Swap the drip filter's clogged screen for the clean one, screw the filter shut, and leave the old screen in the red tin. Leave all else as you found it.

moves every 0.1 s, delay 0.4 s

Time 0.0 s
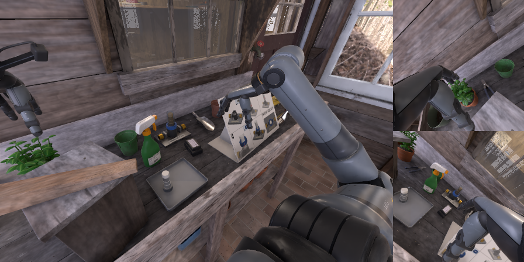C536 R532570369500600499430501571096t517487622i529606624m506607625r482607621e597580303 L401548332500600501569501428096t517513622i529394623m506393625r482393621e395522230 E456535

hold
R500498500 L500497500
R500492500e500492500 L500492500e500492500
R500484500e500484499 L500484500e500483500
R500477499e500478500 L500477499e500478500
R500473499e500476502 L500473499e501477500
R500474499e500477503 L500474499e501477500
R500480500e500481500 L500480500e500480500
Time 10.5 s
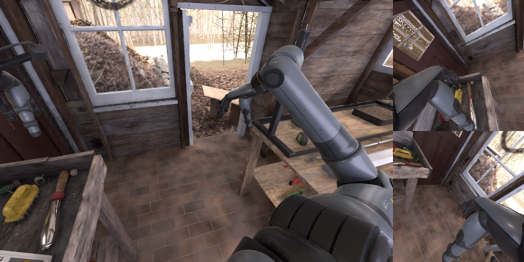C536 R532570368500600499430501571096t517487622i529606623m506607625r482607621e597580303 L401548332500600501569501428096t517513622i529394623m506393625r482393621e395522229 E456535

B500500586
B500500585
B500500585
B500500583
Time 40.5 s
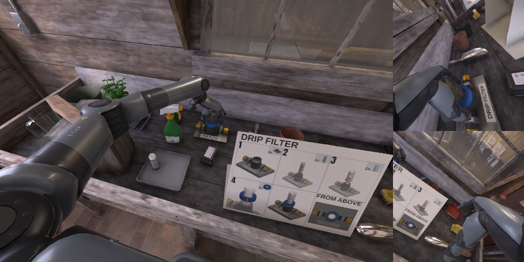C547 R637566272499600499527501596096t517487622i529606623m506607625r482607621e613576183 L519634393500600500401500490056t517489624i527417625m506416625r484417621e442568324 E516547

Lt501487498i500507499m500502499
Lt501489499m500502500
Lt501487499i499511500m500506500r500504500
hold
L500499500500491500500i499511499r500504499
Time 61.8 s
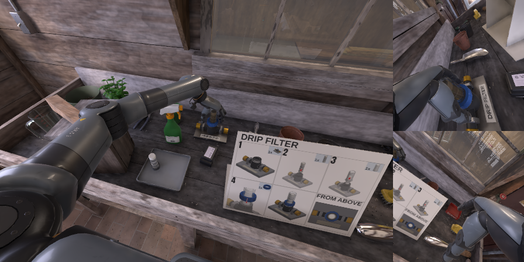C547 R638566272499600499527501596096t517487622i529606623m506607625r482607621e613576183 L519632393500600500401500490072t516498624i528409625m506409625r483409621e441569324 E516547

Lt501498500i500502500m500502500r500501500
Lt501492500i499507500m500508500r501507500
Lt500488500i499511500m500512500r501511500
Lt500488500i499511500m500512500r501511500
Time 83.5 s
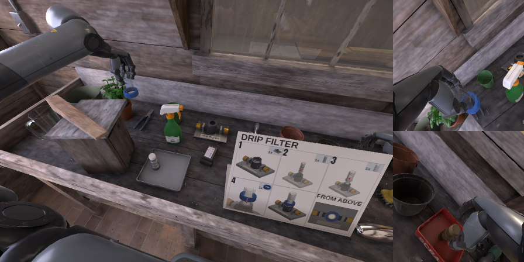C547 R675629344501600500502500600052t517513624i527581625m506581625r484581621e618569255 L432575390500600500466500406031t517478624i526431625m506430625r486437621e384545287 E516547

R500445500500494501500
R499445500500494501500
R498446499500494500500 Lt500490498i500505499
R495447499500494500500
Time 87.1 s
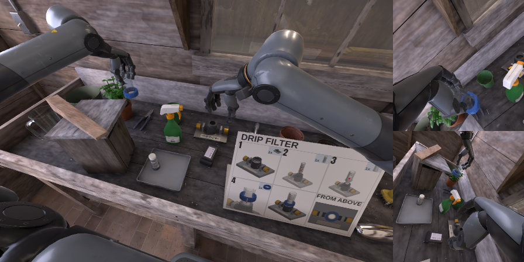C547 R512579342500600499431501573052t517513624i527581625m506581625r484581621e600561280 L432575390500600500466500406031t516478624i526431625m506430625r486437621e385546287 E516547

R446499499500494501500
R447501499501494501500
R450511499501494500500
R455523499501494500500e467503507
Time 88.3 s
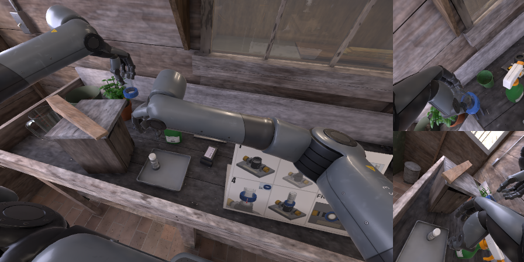C547 R458608341501600500413500550052t517513624i527581625m506581625r484581621e561567295 L432575390500600500466500406031t516478624i526431625m506430625r486437621e384546287 E516547

R498516500
R500506500
hold
hold
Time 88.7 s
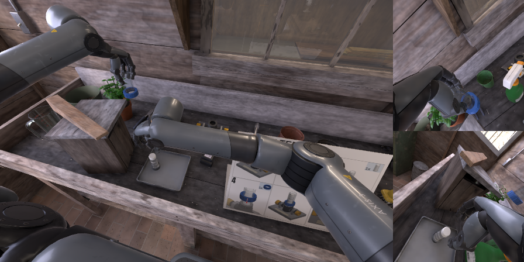C547 R455622341500600500410500543052t517513624i527581625m506581625r484581621e558574293 L432575390500600500466500406031t516478624i526431625m506430625r486437621e385545287 E516547

R499505499
R499511498 Lt502490498i500505499m499505499
R499516497
R499518498
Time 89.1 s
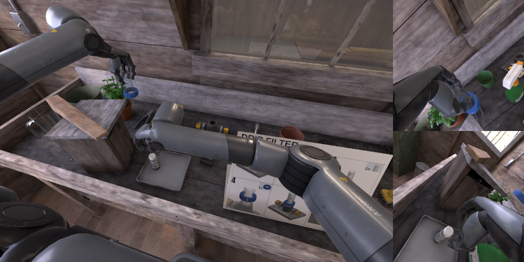C547 R455624342500600500409500542052t517513624i527581625m506581625r484581621e557575293 L432575390500600500466500406031t516478624i526431625m506430625r486437621e384546287 E516547

R500516499
R500512500
R500506500
hold
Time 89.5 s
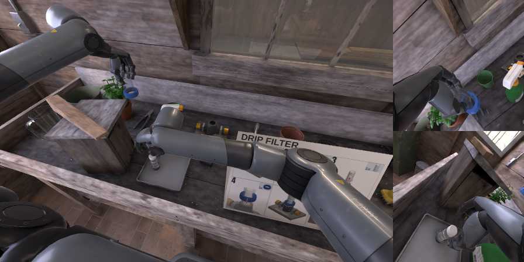C547 R454630341500600500409500542052t517513624i527581625m506581625r484581621e556578291 L432575390500600500466500406031t517478624i526431625m506430625r486437621e384546287 E516547

hold
hold
hold
Rt500507500i499495500m500494500r501494500
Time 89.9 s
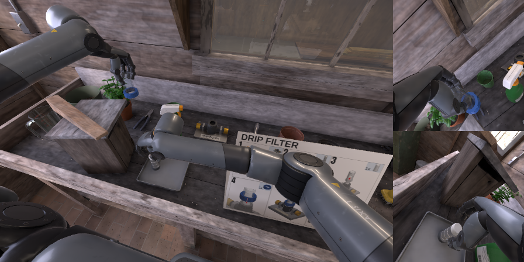C547 R454633341500600500409500542052t517513624i527581625m506581625r484581621e556579291 L432575390500600500466500406031t517478624i526431625m506430625r486437621e385546287 E516547

Rt500513500i499489500m500489500r501489500
Rt500513500i499488500m500488500r501488500
Rt500511500i499488500m500488500r501487500
Rt500510500i499489500m500489500r501489500
Rt500501500i500498500m500499500r501494500
Rt501507498i500498499m500499499
Rt501514496i500495498m500498498
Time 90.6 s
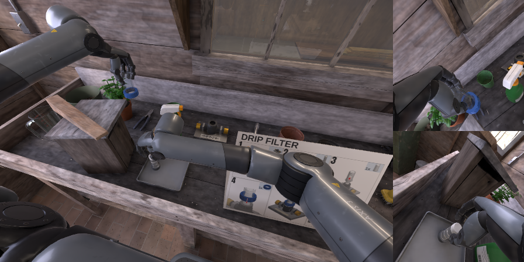C547 R454633341500600500409500542028t517525624i526570625m506570625r485570621e556579291 L432575390500600500466500406031t517478624i526431625m506430625r486437621e385546287 E516547

R500497500t501514496i499493498m500496498
R500491499t501514496i499490497m500493498r500498500e502493503
R501482500r500497500
R502473500
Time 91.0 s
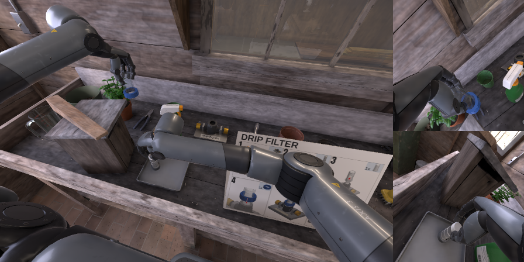C547 R454633341500600500409500542020t517529623i525565625m506566625r486562621e556579291 L432575390500600500466500406031t517478624i526431625m506430625r486437621e385546287 E516547

R504465503500501500500t501509498i500494499m500495499 Lt500490498i500505499
R508458506500503500500
R511454508500505499500m500495498
R512452509500506499500
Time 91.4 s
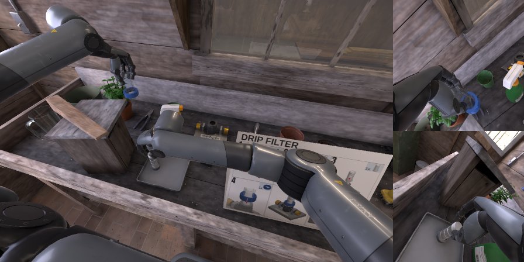C547 R454628341500600500409500542019t517530623i525564624m506566625r486560621e558575292 L432575390500600500466500406031t517478624i526431625m506430625r486437621e385546287 E516547

R513451509500505500500t501510497
R513451510500505500500t501511497i499493498m500495498e507476505
R513450510500506500500e505474505
R513451510500506500500e503475504
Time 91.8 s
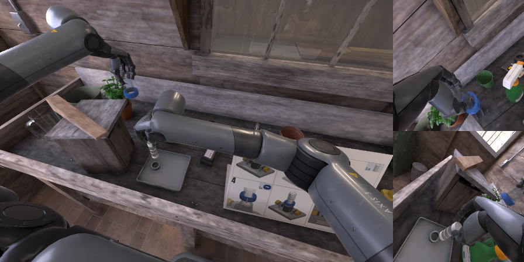C547 R458609344500600500412500547020t517529623i525564625m506566625r486559621e561567295 L432575390500600500466500406031t516478623i526431625m506430625r486437621e385546287 E516547

R515454511500505500500e505477502
R521458516500506500500
R528469522500506500500
R535482528500505500500
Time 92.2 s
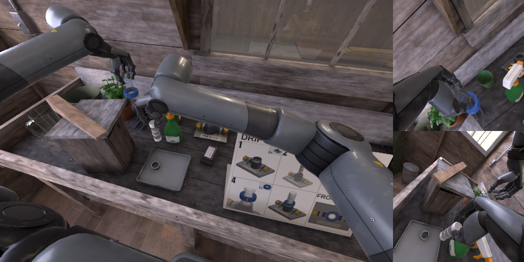C547 R464588348500600501416500554019t517529623i525564625m506566625r486559621e563557296 L432575390500600500466500406031t516478623i526431625m506430625r486437621e385545287 E516547

R539493531500505500500
R541499532499506500500
R541500533500506499500
R541500532500506499500
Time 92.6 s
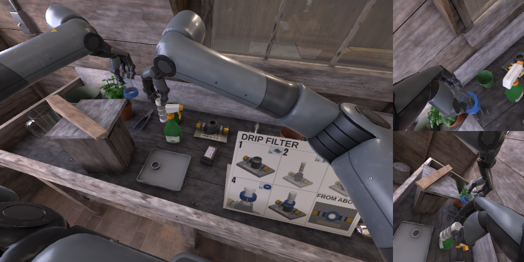C547 R474572357500600501421499561019t517529623i525564625m506566625r486559621e567550297 L432575390500600500466500406031t516478623i526431625m506430625r486437621e385545288 E516547

R540499531500506500500t501513497m500494498
R541499532501506500500t501514496i499492498
R540500532501505500500
R540502532500505500500t502514496
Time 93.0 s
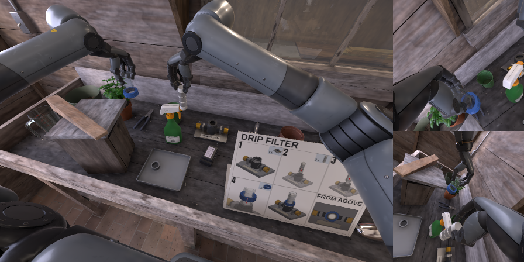C547 R491571370500600500426500567019t517529623i525564625m506566625r486559621e571550296 L432575390500600500466500406031t516478623i526431625m506430625r486437621e384545287 E516547

R535511528500506500500i499492497e499496500
R527527522501506500500
R517540513501506500500
R507548505500506499500
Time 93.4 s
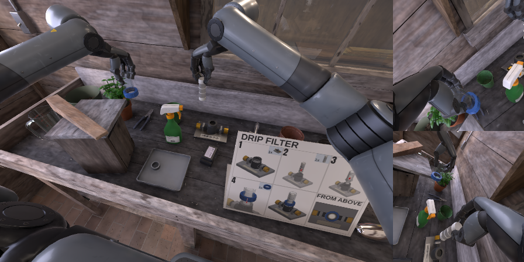C547 R509571384500600500432500573019t517529623i525564625m506566625r486559621e572548296 L432575390500600500466500406031t516478623i526431625m506430625r486437621e384545287 E516547

R501550501500505500500t501512497i500493498
R499551500501505500500t501509498i500495499m500495499
R500545500501506500500
R500538499500506500500m500495498
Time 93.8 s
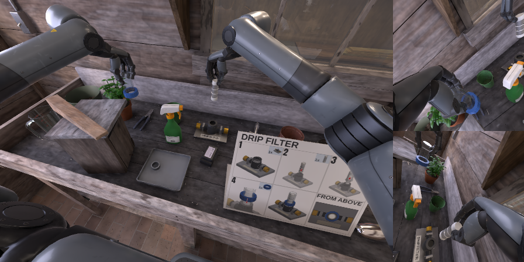C547 R519584392500600500439500579019t517529623i525564624m506566625r486559621e573554295 L432575390500600500466500406031t516478623i526431625m506430625r486437621e385545287 E516547

R500529499500505500500 Lt501490498i500505499m499506498
R500520500501505500500
R500512500501504500500e501503499
R500506499500502500500
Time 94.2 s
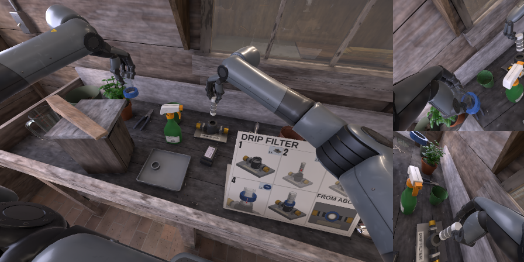C547 R519605393500600500446500584020t517529624i525564625m506566625r486559621e574564293 L432575390500600500466500406031t516478623i526431625m506430625r486437621e385545287 E516547

R500501500500501500500
hold
hold
hold
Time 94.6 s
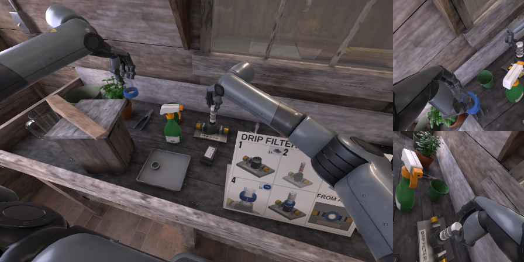C547 R519613392500600500451500587020t517529624i525564625m506565625r486559621e574567292 L432575390500600500466500406031t516478623i526431625m506430625r486437621e384546287 E516547

R501503500
R501506500
R501507500
R500504501
R501503501
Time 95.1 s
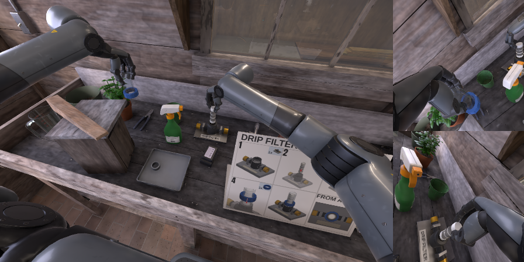C547 R519613393500600500452500587020t517529624i525564625m506565625r486559621e573567292 L432575390500600500466500406031t516478623i526431625m506430625r486437621e384546287 E516547

R501502501
R501502501
R501502501
R500504500
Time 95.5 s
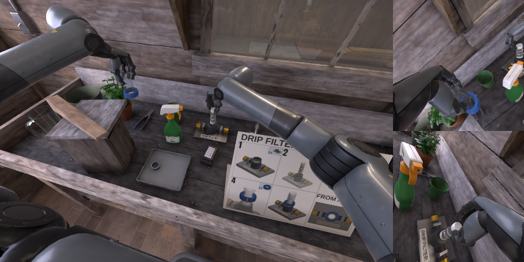C547 R519616393500600500452500587020t517529624i525564625m506565625r486559621e573568292 L432575390500600500466500406031t516478623i526431625m506430625r486437621e384546287 E516547

R499506499
R499507499
R500507499
R500504499
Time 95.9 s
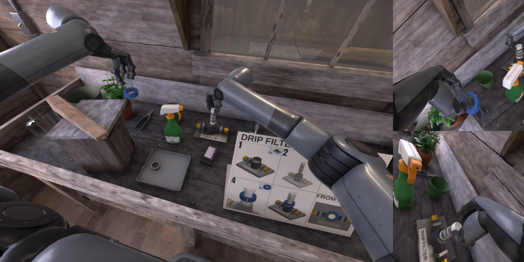C547 R520617393500600500452500588020t517529624i525564625m506565625r486559621e572568292 L432575390500600500466500406031t516478623i526431625m506430625r486437621e384546287 E516547

hold
Rt501512497i500494498
Rt501513496i500493498m500494498
Rt501511497i500495498m500496498
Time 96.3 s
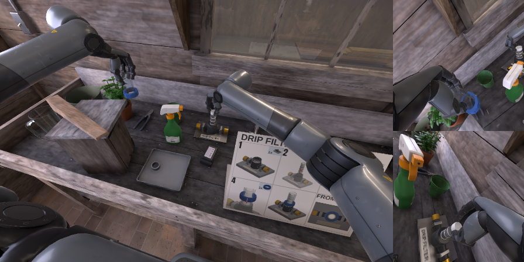C547 R519620393500600500452500587019t517529624i525564625m506565625r486559621e572569292 L432575390500600500466500406031t516478623i526431625m506430625r486437621e385546287 E516547

Rt500503500i500498500m500499500
Rt500499500i500501500m500501500r500501500
Rt500498500i500501500m500501500r500502500
Rt500498500i500502500m500502500r500503500
Rt500498500i500503500m500503500r500503500
Rt500495500i501506500m500506500r499507500
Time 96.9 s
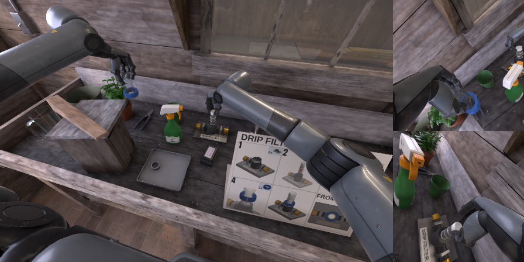C547 R519620393500600500452500588021t517528624i525564625m506566625r486559621e572570292 L432575390500600500466500406031t516478623i526431625m506430625r486437621e384546288 E516547

Rt500490500i501511500m500510500r499516500
Rt500486500i501515500m500514500
Rm500510500r499511500
Rr499508499
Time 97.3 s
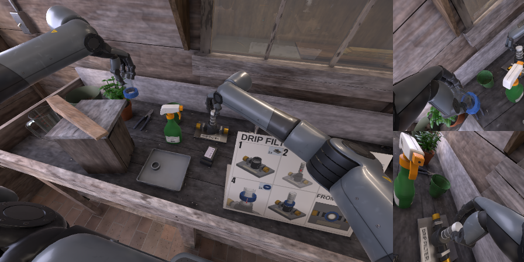C547 R519620393500600500452500588026t517526624i525567625m506569625r486562621e572570292 L432575390500600500466500406031t516478623i526431625m506430625r486437621e384546287 E516547

hold
hold
hold
R500498499
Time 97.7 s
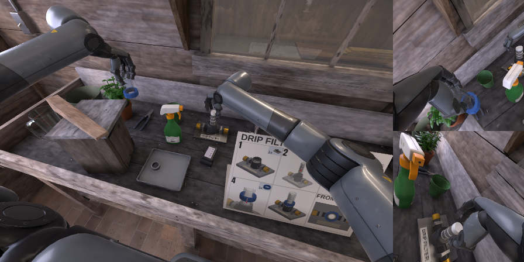C547 R519620393500600500452500588055t517512624i527582625m506583625r485580621e572570292 L432575390500600500466500406031t516478623i526431625m506430625r486437621e384546287 E516547

R500489499
R502479499 L502500500500499500500
R508471497500502500500 L509500500500492500500
R516467493500504500500 L518500500500485500500
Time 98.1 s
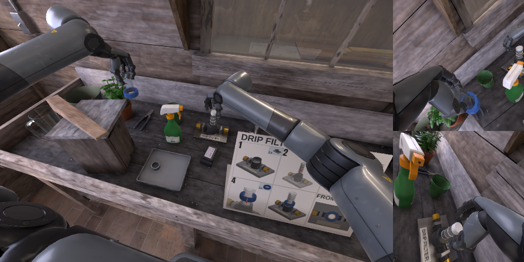C547 R519619393500600500452500587056t517511624i527583625m506583625r484583621e572570292 L432575390500600500466500406031t516478623i526431625m506430625r486437621e384546287 E516547

R530472488500505500500 L528499500500483500500t502489498i500505499m499506498
R544480483500505500500e541495484 L536499501500482500500t502488498i500506499m499506498
R551486481499505501500 L542499502500482500500t502486497i500507498m499507498
R551486480499505501500 L546500502500482500500t502485497i500507498m499507498
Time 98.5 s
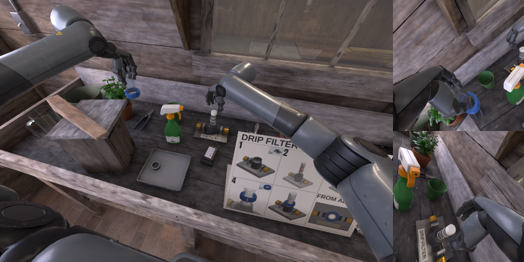C547 R522609392501600501454500589056t517511624i527583625m506583625r484583621e578566292 L436576390500600500477500403031t516478623i526431625m506430625r486437621e386547289 E516547

R550486480499505500500 L547500502500482500500i500507498m499507498
R550486480499505500500 L546500502500482500500i500507499m499507498
R550486480499505500500 L546500501500482500500
R550486480499504500500 L546500501500482500500
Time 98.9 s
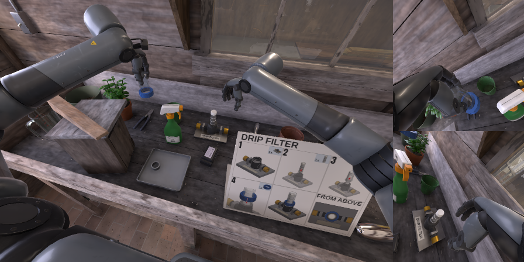C547 R542601384500600501461499592056t517511624i527583625m506583625r484583621e594565283 L453575391500600500504500400031t517478624i526431625m506430625r486437621e394553301 E516547

R550486480499504500500 L546500502500482500500e545501527
R550486480499505500500e524490472 L546500502500482500500
R549486480500505500500e522489472 L546500502500482500500
R549485480500505500500e519489473 L546500502500482500500
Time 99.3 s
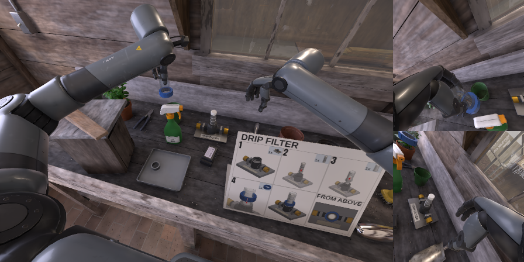C547 R563594375500600501468499595056t517511624i527583625m506583625r484583621e608563272 L473575392500600500531500405031t517478624i526431625m506430625r486437621e411558316 E516547

R549485481499505500500e516489474 L546501501500482500500e553491512
R550485481499505500500e514488475 L546503501500482500500e551481508
R549486480499505500500 L542513501500483500500t500486497i500508498e547478505
R548486480500505500500 L536522501501483500500e541480500
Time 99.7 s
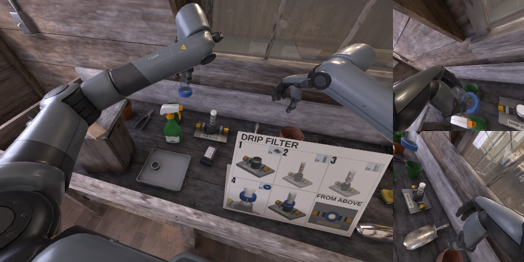C547 R584588367500600501475499597056t517511624i527583625m506583625r484583621e618559259 L493575393500600499556500417031t517478624i526431625m506430625r486437621e433557325 E516547

R547485481500505500500 L529530501501482499500e541492498
R545486482499505500500 L523532501500483499500e541503495
R539488485499505499500 L517530501500490500500
R531491488500504499500 L511526501
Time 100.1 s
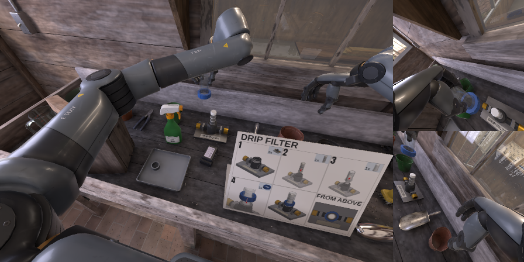C547 R608581357500600501483499599056t517511624i527583625m506583625r484583621e623554248 L512582393499600500578501437031t516478623i526431625m506430625r486437621e454549327 E516547

R517494492500503500500 L504519500
R504497497 L500511499t501491498i500504499m499506498
L499505500500500499500i500504499m499506498
L499503501i500504499m499506498
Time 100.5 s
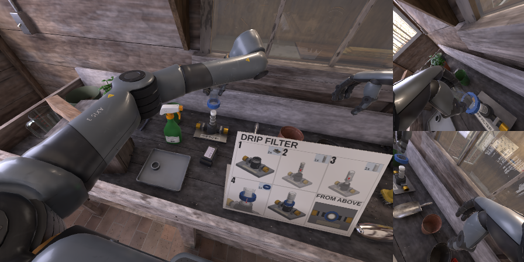C547 R623577352500600500489500599056t517511624i527583625m506583625r484583621e625551241 L519593394499600500585501448031t516478623i526431625m506430625r486437621e468552325 E516547

Li500504499m499505498
hold
L500500499
hold
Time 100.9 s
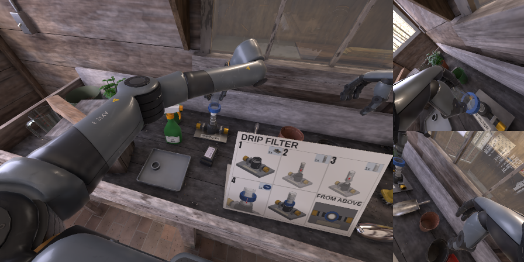C547 R625576351500600500490500600056t517511624i527583625m506583625r484583621e626550240 L519597394500600500585500448031t516478623i526431625m506430625r486437621e468553325 E516547

hold
hold
L500501500
L499503500
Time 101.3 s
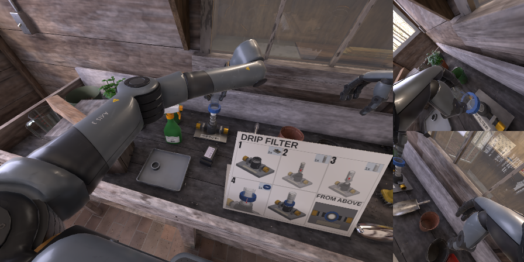C547 R625576351500600500490500600056t517511624i527583625m506583625r484583621e626550240 L519597394500600500585500448031t516478623i526431625m506430625r486437621e468553325 E516547

L499506500
L499510500
L500517500
L500524500
L500529499
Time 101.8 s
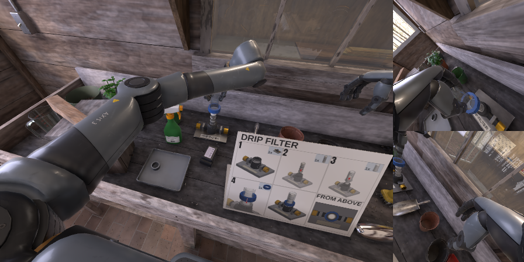C547 R624576351500600500490500600056t517511624i527583625m506583625r484583621e626550240 L519598394500600500585500448031t516478623i526431625m506430625r486437621e468554325 E516547

L501530499
L500524500
L500517500
L500509499
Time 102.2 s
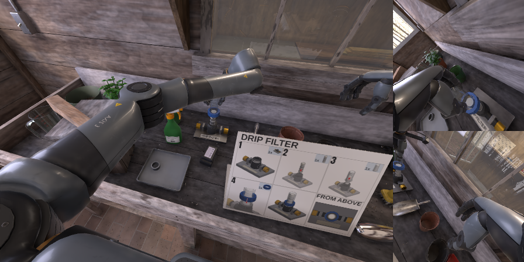C547 R625576351500600500490500600056t517511624i527583625m506583625r484583621e626550240 L519607394500600500585500448031t516478623i526431625m506430625r486437621e468559324 E516547

L499504499
L500501500
hold
hold
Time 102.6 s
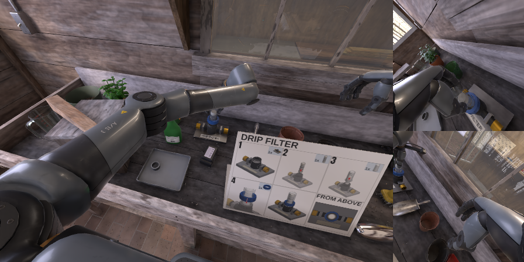C547 R625576351500600500490500600056t517511624i527583625m506583625r484583621e626550240 L519616394500600500585500448031t516478623i526431625m506430625r486437621e469563323 E516547

hold
L499500500
L499501501
L499504500t502490498i500505499
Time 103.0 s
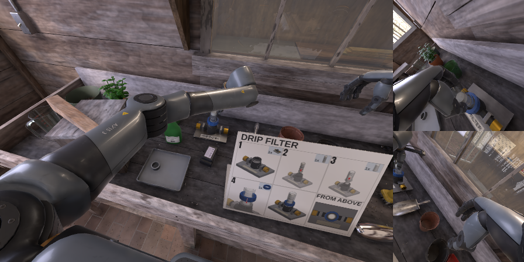C547 R625576351500600500490500600056t517511624i527583625m506583625r484583621e626550240 L519617394500600500585500448031t516478623i526431625m506430625r486437621e469563323 E516547

L500506500
L500507500e501500500
L500507499
L500505500
hold
